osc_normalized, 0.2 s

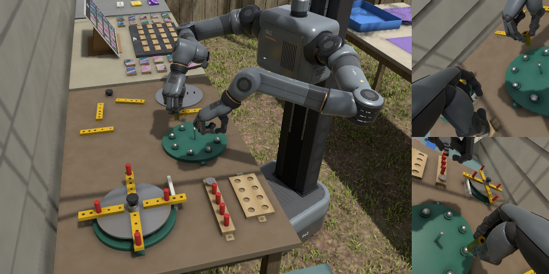R 566 -72 134, 1 0 -100, 85 53 1, 10, tips 17 32 123, 24 58 125, 6 60 124, -14 42 56. L 582 160 164, -1 1 -100, -82 57 1, 12, tips 17 -26 108, 26 -66 109, 6 -44 75, -13 -40 67. Base. Camera 1182 962 871, -48 -66 -58, -81 59 0

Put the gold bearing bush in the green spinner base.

[-0.159, 0.218, 0.000, 0.000, 0.002, 0.049, 1.00, 0.000, 0.000, 0.000, 0.000, 0.000, 0.000, 0.000, 0.000, 0.000, 0.000, 0.000, 0.000, 0.000, 0.000, 0.000, 0.000, 0.000, 0.000, 0.74, 0.000, 0.000, 0.000, 0.000, 0.000, 0.000, 0.000, 0.000, 0.000, 0.000, 0.000, 0.000, 0.000, 0.000, 0.000]
